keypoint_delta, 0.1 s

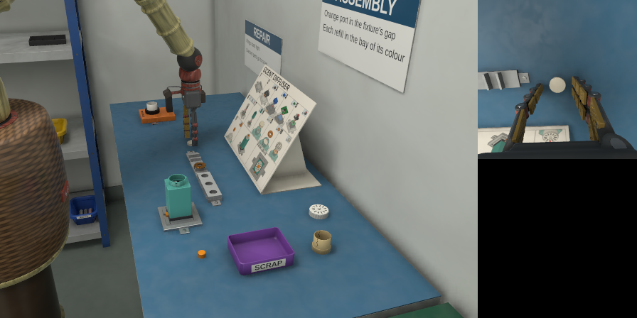R -157 641 1451, 0 100 0, -28 0 96, 64. Base. Camera 670, 0 45 89, 100 -1 0

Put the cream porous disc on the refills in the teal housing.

R499505499496501518506500484 B500500500
